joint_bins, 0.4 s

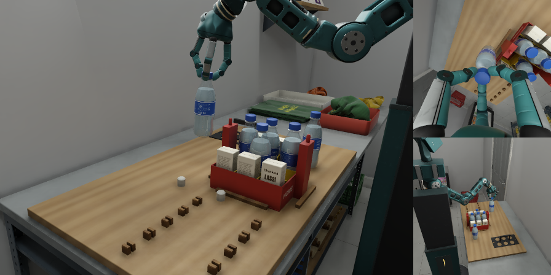R joints 63 42 83 -19 -79 -153, 315 -542 316, 8 -16 -98, 5 99 -15, 22, tips 0 -18 151, 18 11 151, -16 9 151. Torso joints 831. Base. Camera 1046 -82 434, -80 -50 -32, -54 84 3

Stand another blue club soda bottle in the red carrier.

116 115 200 119 66 115 34 128 128 128 128 128 128 128 128 128 128 128 128 128
